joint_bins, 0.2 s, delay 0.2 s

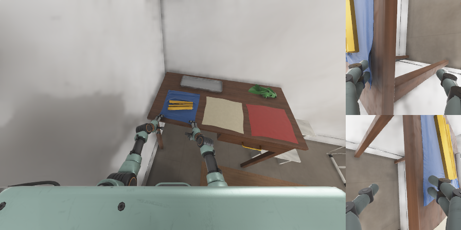R joints -5 -8 81 18 -30 -12, 541 -129 779, 72 23 -65, 69 -16 71, 90, tips 0 -54 146, 12 53 147, -12 52 147. L joints 9 -8 66 20 -38 -30, 590 100 769, 61 -32 -73, -72 17 -68, 122, tips 0 70 146, 12 -69 147, -12 -68 147. Torso joints 807. Base. Head 0 55. Camera 124 0 1558, 57 0 -82, 0 -100 0

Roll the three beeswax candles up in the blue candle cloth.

126 128 129 128 128 127 152 128 128 128 128 128 128 128 129 127 125 128 132 128 127 128 216 128 128 128 128 128 128 128 128 128 128 128 128 128 128 128
